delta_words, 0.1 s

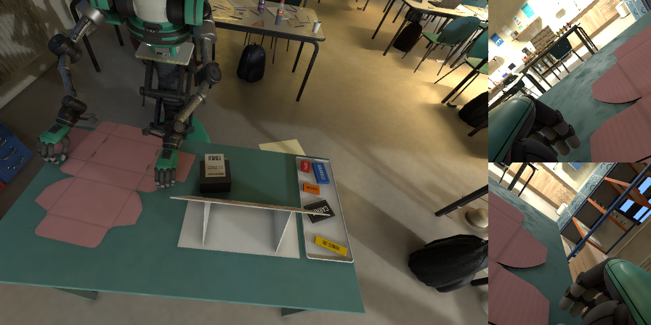R -635 757 542, -12 91 -39, -29 -41 -86, 15, tips 15 33 124, 21 63 125, 4 63 125, -12 63 122, -28 66 109. L -222 759 466, -2 91 -41, 5 41 91, 13, tips 14 -35 123, 21 -62 125, 4 -63 126, -12 -63 122, -28 -65 109. Base. Camera 1557, 10 78 62, 99 -13 0

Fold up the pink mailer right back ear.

R down 7 tipaway 0 open 3t500498501i500500500m500500500r500500500l500500500 L right 1 down 9 tipaway 0 open 4t500504501i500500500m500500499r500500500l500500500 B500500500
